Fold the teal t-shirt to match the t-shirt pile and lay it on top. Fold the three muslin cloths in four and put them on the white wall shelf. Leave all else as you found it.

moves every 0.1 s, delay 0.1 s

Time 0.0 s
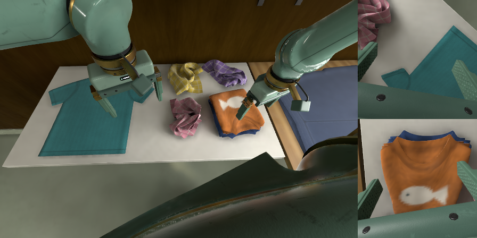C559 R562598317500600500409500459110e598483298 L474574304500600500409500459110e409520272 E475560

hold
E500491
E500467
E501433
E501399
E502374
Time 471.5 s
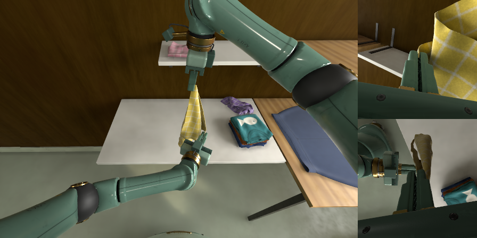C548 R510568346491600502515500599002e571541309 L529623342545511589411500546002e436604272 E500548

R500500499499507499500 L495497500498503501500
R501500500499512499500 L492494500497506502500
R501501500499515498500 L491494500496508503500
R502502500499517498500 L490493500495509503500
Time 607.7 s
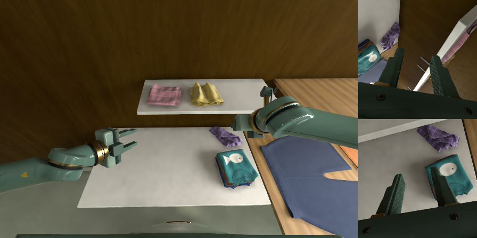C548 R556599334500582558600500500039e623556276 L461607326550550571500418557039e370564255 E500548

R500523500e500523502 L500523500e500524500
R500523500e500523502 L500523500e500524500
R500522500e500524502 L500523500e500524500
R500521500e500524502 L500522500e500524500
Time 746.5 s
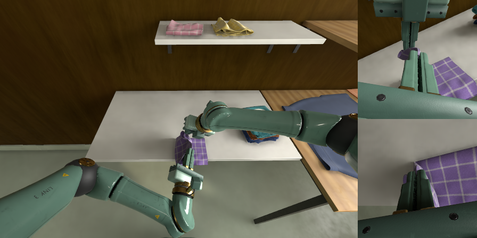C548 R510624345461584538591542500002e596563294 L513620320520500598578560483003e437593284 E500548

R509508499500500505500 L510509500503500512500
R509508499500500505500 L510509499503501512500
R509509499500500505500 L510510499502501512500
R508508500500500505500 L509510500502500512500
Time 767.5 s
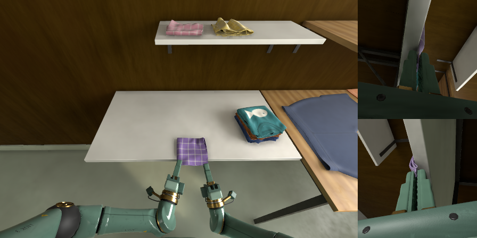C548 R529648319481463591500593538003e578613242 L502645320527498596500400498005e426608261 E500548

R500500500
hold
hold
R500500500
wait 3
R500498499498500500500
R500497498495499500500
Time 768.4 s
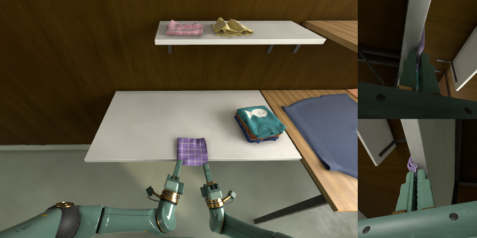C548 R529648320481463591500593538003e579613242 L502645320527498596500400498005e426608261 E500548

R500495497492498499500 L500498499
R500494496490498499500 L499497499
R500493496490498500500 L499496499499499500500
R499492497490498500500 L500496499
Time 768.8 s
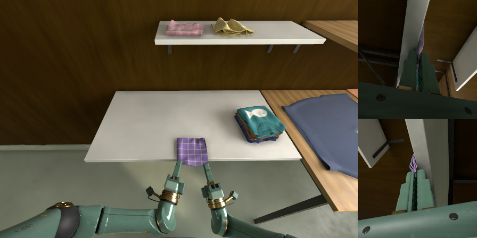C548 R529646318479475594500597526003e588610239 L501644320526499596500400499005e425608261 E500548

R499492499490498500500 L501495499498500500500
R500492500490498500500 L500495499498500500500
R500492500490498500500 L500494499497500500500
R500491500490499500500 L500494499497500500500
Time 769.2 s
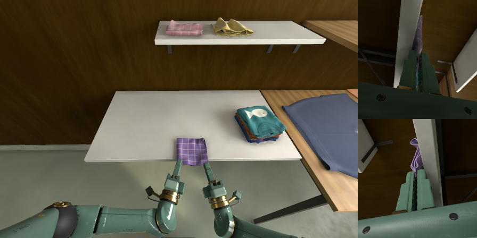C548 R529643318477489597500599512003e597607238 L501642320526501597500400502005e423607261 E500548

R500491500490499500500 L500493499497500500500
R500491500490499500500 L500493499497500500500
R500493500492499500500e512492503 L500493499498500500500
R500495500494499500500e509494504 L500495499498500500500
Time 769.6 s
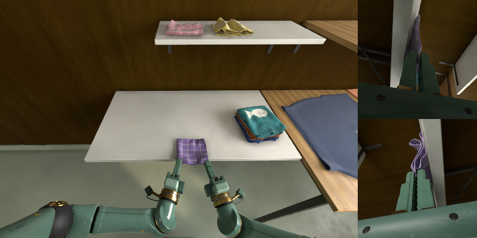C548 R529639318475503597500600497003e602604238 L502639319526506596500400506005e421607261 E500548

R500497500497499500500 L500497500
hold
L500499500
hold
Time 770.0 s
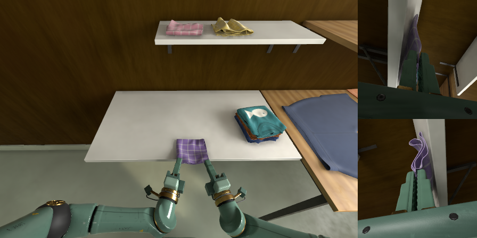C548 R529638318474506596500600493003e603603238 L502638319526507596500400507005e421607262 E500548

R500499500
R500497501498500500500 L500497500499500500500
R500494502497500500500 L500494502497500500500e497496506
R500491504495500499500 L500491504495500500500
R500489505494500499500 L500489505494500500500
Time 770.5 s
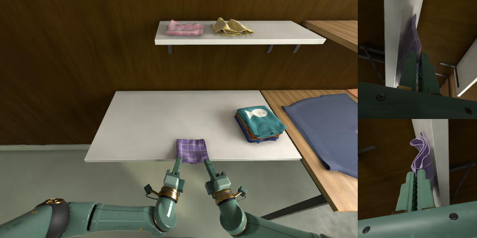C548 R529636319474510596500599489003e605602239 L502636320526511596500401511005e419605263 E500548

R500487506493500500500 L500487506493500500500
R500487506493500500500 L500486507493500500500
R500487507493500500500 L500487507493499500500
R500487507494500500500 L500487507494499500500
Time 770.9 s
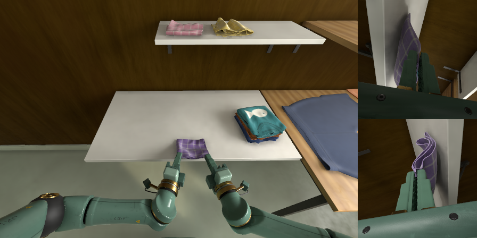C548 R529631322474520594500598479003e607600241 L502631323526520594500402521005e417603266 E500548

R500486507494500500500 L500486507494500500500
R501486508493501500500 L500486508493500500500
R501486509492501500500 L500487509493500500500
R500488509492500500500 L500488509493500500500e498493511
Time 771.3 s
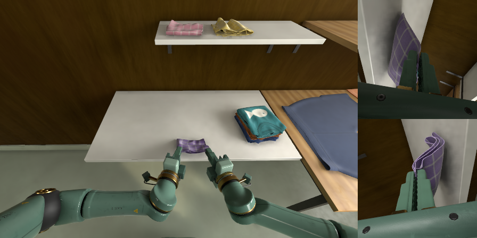C548 R530626325475530592500595469003e609598244 L502626326526529592500405530005e416601268 E500548

R500487510493500500500 L500487510492500500500
R500487511493500500500 L500487510492500500500
R501487511493500500500 L501486511492500499500
R501486510492500500500 L501487510492499499500
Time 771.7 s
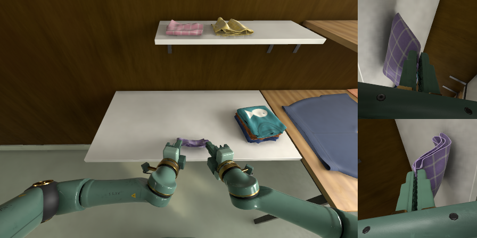C548 R530620329474539589500592460003e609596250 L502620330526539588500408540005e416598273 E500548

R501486510492500500500 L501486510492500500500
R501485509492500500500 L501485509493500501500
R501484509493500500500 L501484509493500500500
R501483508493500500500 L501483508493499500500
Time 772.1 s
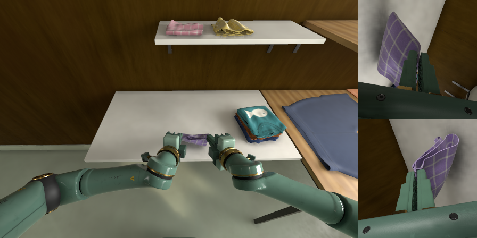C548 R530614333474548584500587450003e610593256 L502614334526548584500413550005e417596276 E500548

R501482508494500500500 L501482508494500500500e505491512
R502480508494500500500 L502480508494500500500e506490513
R503479507494500500500 L503478507494500500500
R503478506494500500500 L503478506494500500500
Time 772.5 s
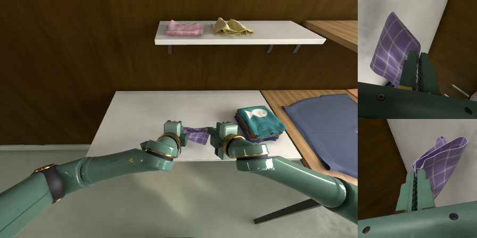C548 R531607337474556579500582443003e610589263 L503607338526555579500418557005e420593281 E500548

R503477504495500500500 L503477504495500500500
R503476502496500500500e503487514 L504476502496499500500
R504476500e504487512 L504475500
R505475500 L505474500
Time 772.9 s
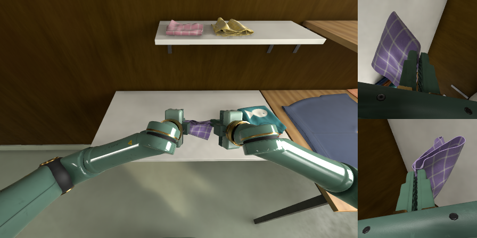C548 R532597338474560576500579438003e611584268 L504597339526560576500421562005e424591285 E500548

R505474499 L505474500
R505473499 L505473499
R506472499 L506471499e514491510
R506472500 L506472499
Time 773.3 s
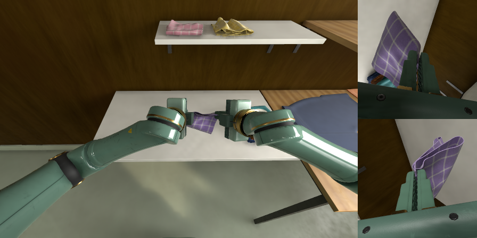C548 R535586337474560576500579438003e612579272 L507586338526560576500421562005e430588289 E500548

R505476499 L505476499
R504483499 L504483499
R502490500 L502490499
hold
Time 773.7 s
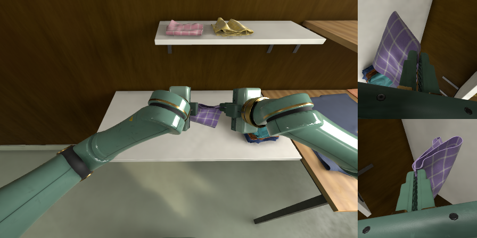C548 R536578337474560576500579438003e614575274 L508578338525560576500421562005e434586291 E500548

hold
R500500499
hold
hold
hold
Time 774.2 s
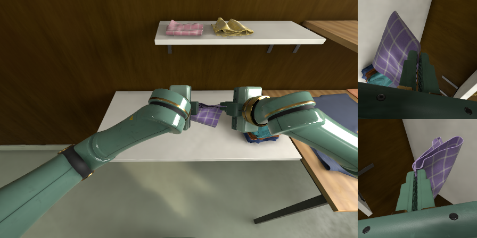C548 R536578337474560576500579438003e614574274 L508578338525560576500421562005e435586291 E500548

hold
hold
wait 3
R500497499 L500497499
R500493499e500492500 L500492499e501495497
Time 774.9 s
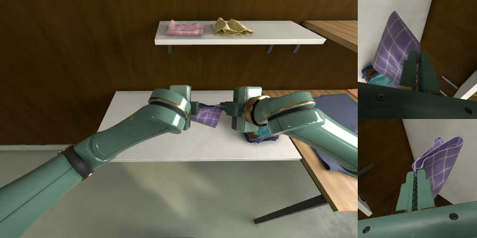C548 R536578337474560576500579438003e614574274 L508578338525560576500421562005e435586291 E500548

R500488499e500486499 L500487499e501490495
R500483499e500481497 L500484499e500485494
R500481499e500478497 L500482499e500482494
R500477500e500475497 L500478499e500479494
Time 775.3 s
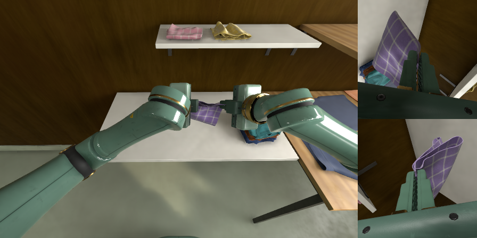C548 R536578339474560576500579438003e614573275 L508578340525559576500421561005e435586291 E500548

R500474499e500473498 L500474499e502477495
R500472499501500500500e499473499 L500471499e503477496
R500475499e499475498 L500475499e501478496
R500478500e499477497 L500479500e499478495
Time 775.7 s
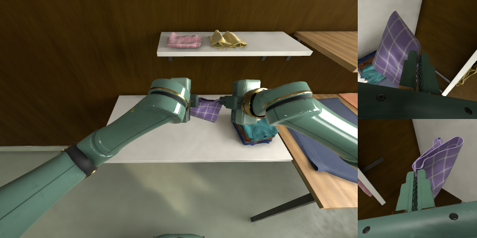C548 R536576342474559576500579439003e614571278 L508576343525559576500421561005e436585293 E500548

R500479500e499477497 L500479500e498478495
R500478499e499476497 L500478499e499478496
R500479499e499477497 L500479499e499478495
R500479500e499477497 L500479500e498478495
